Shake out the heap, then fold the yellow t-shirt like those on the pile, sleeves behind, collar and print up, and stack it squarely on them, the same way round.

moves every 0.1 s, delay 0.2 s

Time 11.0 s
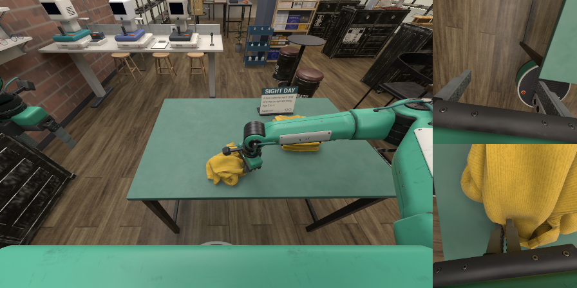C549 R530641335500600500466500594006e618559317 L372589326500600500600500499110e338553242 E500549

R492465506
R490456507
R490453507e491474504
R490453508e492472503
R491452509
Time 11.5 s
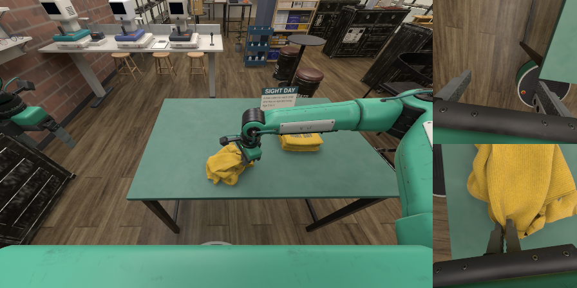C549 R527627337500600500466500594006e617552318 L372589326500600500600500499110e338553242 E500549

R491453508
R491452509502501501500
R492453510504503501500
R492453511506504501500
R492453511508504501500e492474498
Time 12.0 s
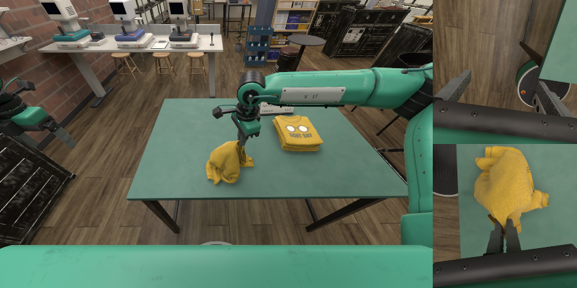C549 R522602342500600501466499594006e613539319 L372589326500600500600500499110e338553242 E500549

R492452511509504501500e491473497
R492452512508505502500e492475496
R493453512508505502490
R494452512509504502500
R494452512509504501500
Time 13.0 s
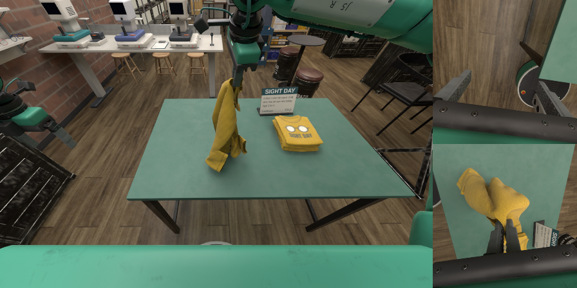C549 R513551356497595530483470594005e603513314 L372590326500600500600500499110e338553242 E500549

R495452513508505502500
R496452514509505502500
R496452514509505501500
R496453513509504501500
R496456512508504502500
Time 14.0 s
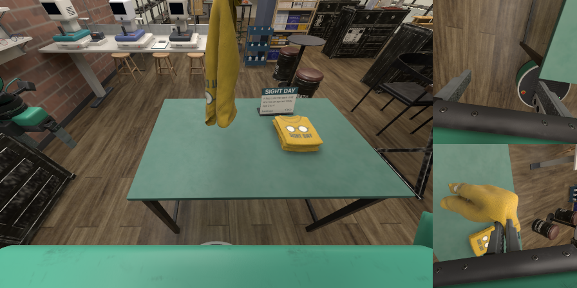C549 R507503370500583555499445583005e587493307 L372590326500600500600500499110e338553242 E500549

hold
hold
hold
hold
hold
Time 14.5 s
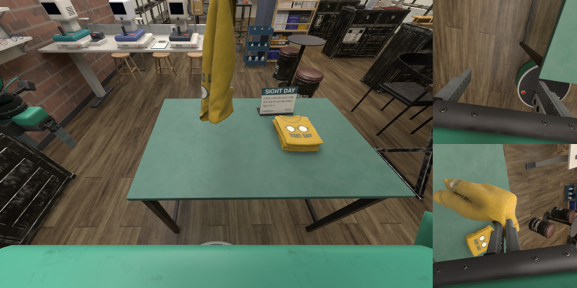C549 R507500371501582557499443582005e586491306 L372590326500600500600500499110e338553242 E500549

hold
hold
R501499498
hold
hold
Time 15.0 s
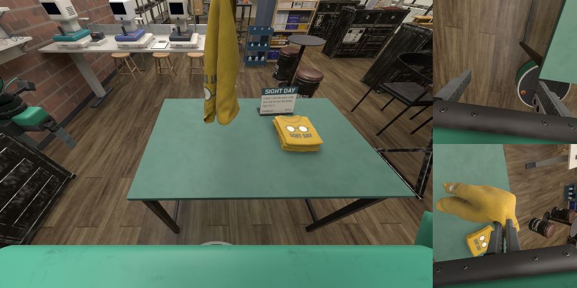C549 R507501371501582557499443582005e586491306 L372590326500600500600500499110e338553242 E500549

hold
hold
hold
hold
hold
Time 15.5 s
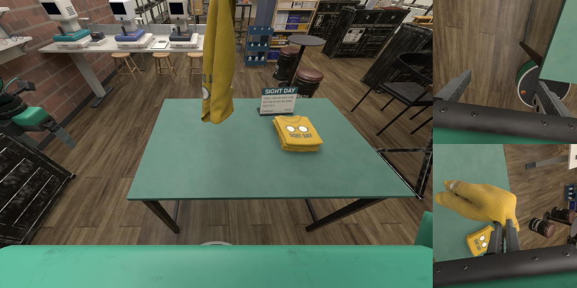C549 R507501371501582557499443582005e586491306 L372590326500600500600500499110e338553242 E500549

hold
hold
hold
hold
hold
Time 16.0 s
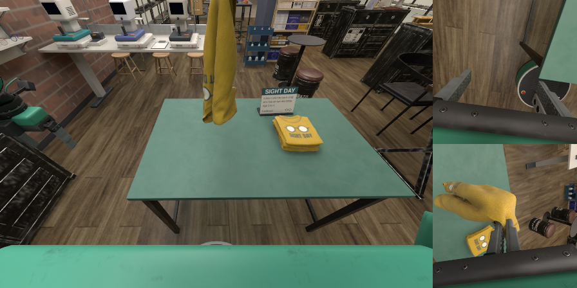C549 R507501371501582557499443582005e586491306 L372590326500600500600500499110e338553242 E500549

hold
hold
hold
hold
hold
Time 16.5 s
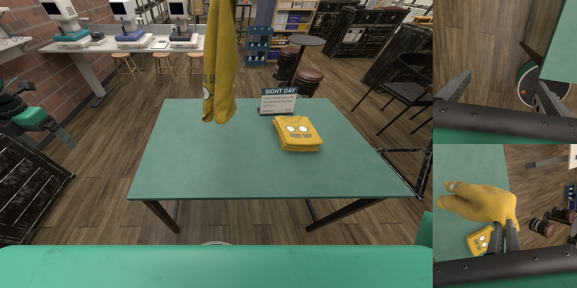C549 R507501371501582557499443582005e586491306 L372590326500600500600500499110e338553242 E500549

hold
E500494
E500474
E500446
E500426
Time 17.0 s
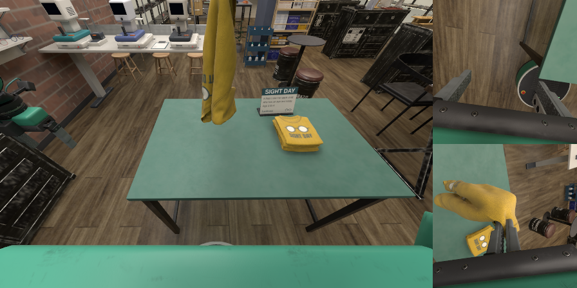C549 R507501371501582557499443582005e586491306 L372590326500600500600500499110e338553242 E500549

E500428
E500450
hold
hold
hold
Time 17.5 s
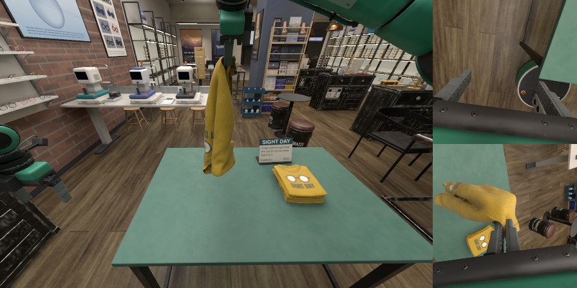C531 R507507368501582557499443582005e586498303 L372596323500600500600500499110e338560238 E500531

hold
hold
hold
hold
hold
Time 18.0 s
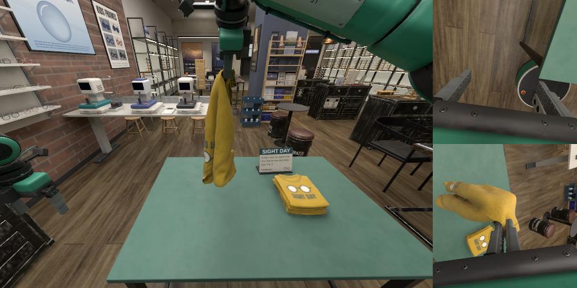C529 R507508368501582557499443582005e586499303 L372597322500600500600500499110e338561238 E500529

hold
hold
R501501496500504502500
R500504493500508504500
R499506490499512505500
R499507489499515506500
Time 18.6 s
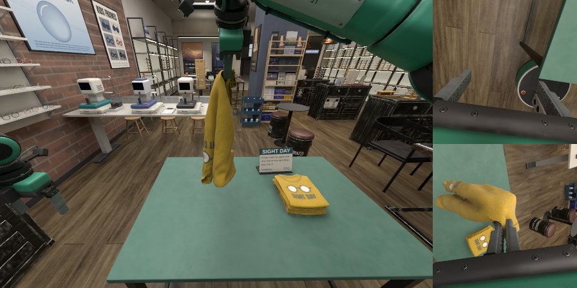C529 R507509367501582557502443582005e586499302 L372597322500600500600500499110e338561238 E500529

R498507488499516507500
R498507487498517507500
R498508487498517507500
R498508488499516507500
R499508488499516507500
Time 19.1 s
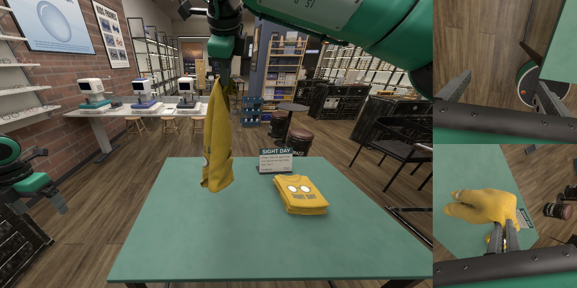C529 R505513362507584554530447579005e585498302 L372597322500600500600500499110e338561238 E500529

R499508488498516507500
R498508488498516507500
R497508487498517506500e494496498
R497508487499517506500e494491493
R498508487499516507500e495489490
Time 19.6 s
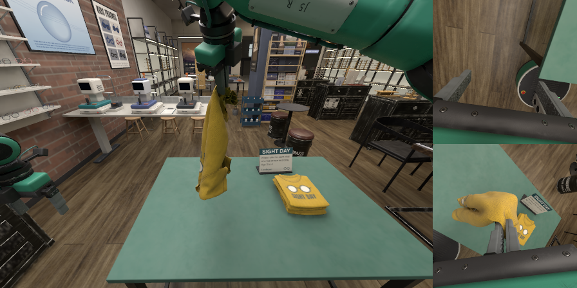C529 R504518356511587549559455567005e583497302 L372597322500600500600500499110e338560238 E500529

R498508487498516507500e496492493
R498508487498516507500
R498508488499516507500
R498508488499516507500
R498508488498516507500
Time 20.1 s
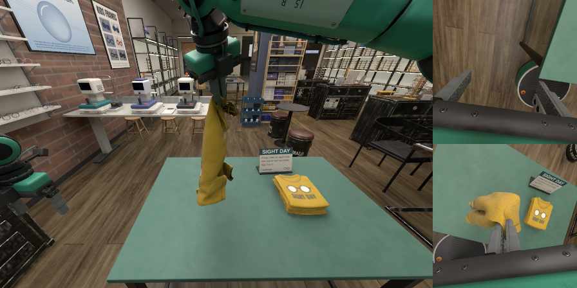C529 R502523350515590542582465546005e581493299 L372597323500600500600500499110e338561238 E500529

R497508487498516507500
R497508487498517506500
R497508487499517506500
R497508487499516507500
R497508488498516507500
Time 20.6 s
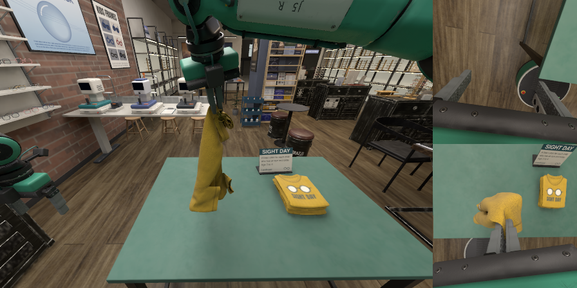C529 R500528344515593535596478519005e580493298 L372597322500600500600500499110e338561238 E500529

R497508488498516507500
R497509488499516507500
R497508487499516507500
R497508487498516507500
R497508487498516507500
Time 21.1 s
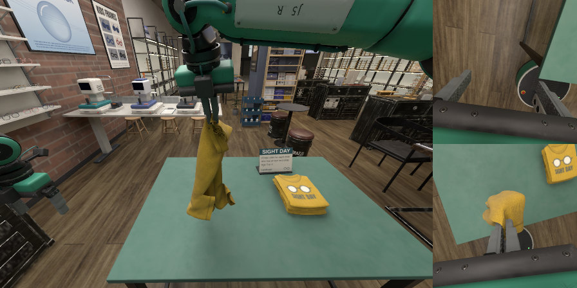C529 R497533338513595528599490489005e580492297 L372597322500600500600500499110e338561238 E500529

R497508488498517507500e500496496
R497507488499517507500e500496495
R496507487499516507500
R496508487498516507500
R497508489498516506500
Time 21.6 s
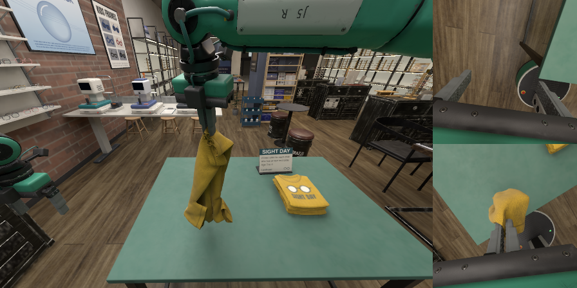C529 R495538332508597522591502459005e581491296 L372598322500600500600500499110e338561238 E500529

R497507490499515506500e502503503
R497506490499513506500e503504504
R498505492499510505500
R499503494499507503500
R500501496
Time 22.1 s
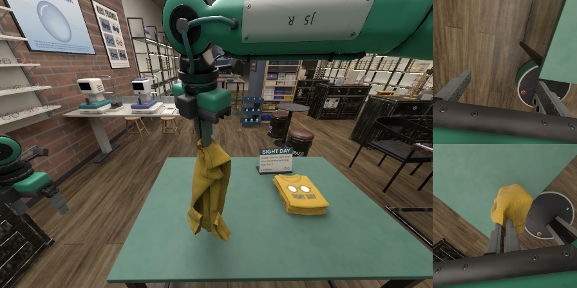C529 R493543326502598518575510435005e583491295 L372597323500600500600500499110e338560238 E500529

R501500497500501500500
hold
hold
hold
hold
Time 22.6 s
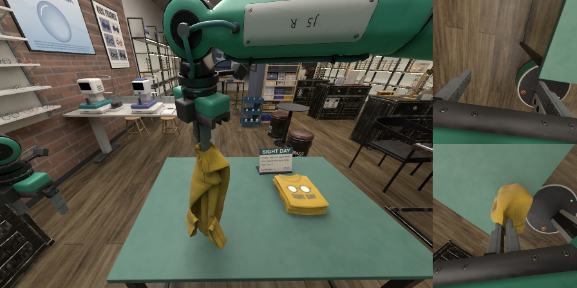C529 R492544325501599517571511430005e583491295 L372597323500600500600500499110e338560238 E500529

hold
hold
R501499499
hold
hold
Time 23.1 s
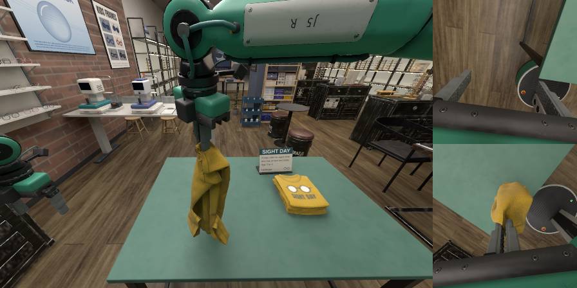C529 R492544325501599517571511430005e583491295 L372597323500600500600500499110e338560238 E500529

hold
hold
hold
R500509501
R498520504
R497532509
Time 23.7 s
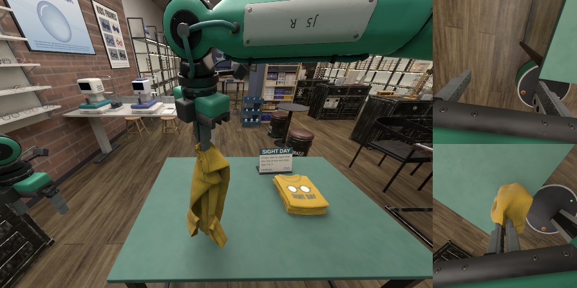C529 R492544325501599517571511430005e583491295 L372597323500600500600500499110e338560238 E500529

R496539513
R497541515
R498541516501500500500
R499539518502498500500
R499538521503495500500
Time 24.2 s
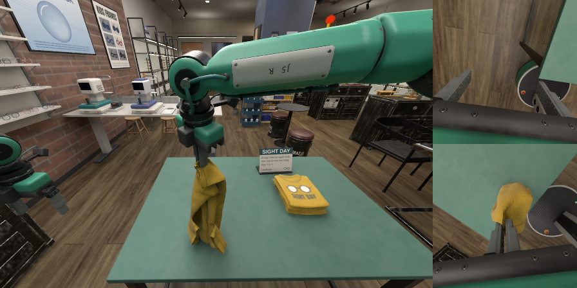C529 R490562331501599517571511430005e581497302 L372597323500600500600500499110e338560238 E500529

R500537524503495500500
R501536526503495500500
R502534528504495499500
R502533529504495499500e491518514
R502533530503495499500e492519513
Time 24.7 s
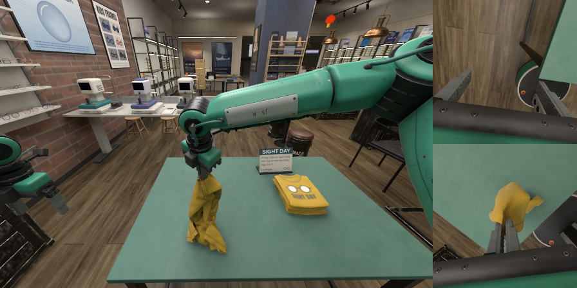C529 R489583343500598520576513436005e578507311 L372597322500600500600500499110e338561238 E500529

R502532531503495500500
R502531532504495500500
R502530533505495499500
R501529533505495498500
R501528534506496498500
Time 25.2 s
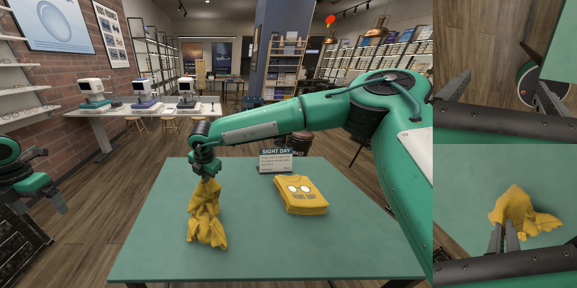C529 R489601361500597526582515444005e574518318 L372597322500600500600500499110e338561238 E500529

R501527536506496499500
R501526536506495499500
R501525537505495499500
R501524537505495499500
R501523538506496499500e484525508
